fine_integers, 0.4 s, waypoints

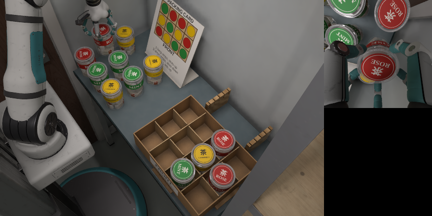R 478 391 222, 0 0 -100, 58 81 1, 83, tips 0 -49 146, 47 -15 146, 29 41 147, -29 40 146, -47 -15 146. Base. Camera 121 -552 1155, 30 43 -85, 80 -60 -2
47834,39148,22152,9616,29874,68,8303,0,-4895,14622,4708,-1548,14634,2932,4051,14660,-2936,3996,14600,-4651,-1530,14611,0,0,0

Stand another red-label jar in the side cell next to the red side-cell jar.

48031,37748,29152,9621,29887,20,6820,0,-3830,14389,3254,-1060,14288,1983,2686,14306,-1936,2793,14299,-3212,-1041,14266,5,19,4
